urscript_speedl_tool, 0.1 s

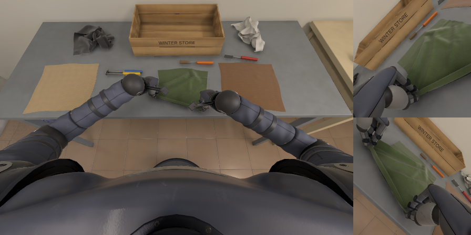R 122 566 302, 0 100 -6, -16 6 98, 0, tips 15 41 125, 23 51 126, 4 48 126, -12 47 122, -28 49 109. L -107 573 379, 0 100 -3, -22 -3 -98, 0, tips 15 -40 125, 22 -52 126, 4 -50 126, -13 -47 122, -28 -49 109. Base. Head 0 66. Camera 596, 0 91 41, 100 0 0

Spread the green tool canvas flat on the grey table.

speedl(in_tool([0.003, -0.013, 0.012, 0.00, 0.00, 0.00]), a=5) # right
rq_move(255) # right
set_thumb([0.000, 0.000, 0.000]) # right
set_index([0.000, 0.000, 0.000]) # right
set_middle([0.000, 0.000, 0.000]) # right
set_ring([0.000, 0.000, 0.000]) # right
set_little([0.000, 0.000, 0.000]) # right
speedl(in_tool([0.000, 0.000, 0.000, 0.00, 0.00, 0.00]), a=5) # left
rq_move(255) # left
set_thumb([0.000, 0.000, 0.000]) # left
set_index([0.000, 0.000, 0.000]) # left
set_middle([0.000, 0.000, 0.000]) # left
set_ring([0.000, 0.000, 0.000]) # left
set_little([0.000, 0.000, 0.000]) # left
set_base([0.000, 0.000, 0.00])
set_head([0.00, 0.00])
